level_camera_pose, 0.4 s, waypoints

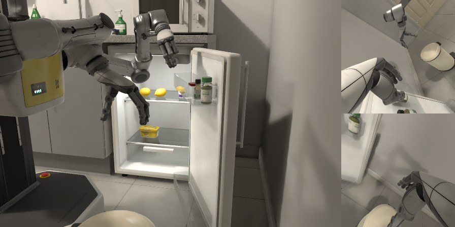R -133 230 797, 0 100 0, 97 0 -22, 104, tips 9 -10 133, 25 112 135, 7 113 135, -11 113 131. L 6 111 1162, 37 91 -15, 2 16 99, 29, tips 15 -28 134, 26 -73 135, 7 -74 135, -11 -44 71. Camera 909, 0 26 96, 100 0 0
R467557449500600500597500478104t500500500i500500500m500500500r500500500 L501528540537591485502516599029t500500500i500500500m500500500r500500500

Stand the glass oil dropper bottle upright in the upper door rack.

done
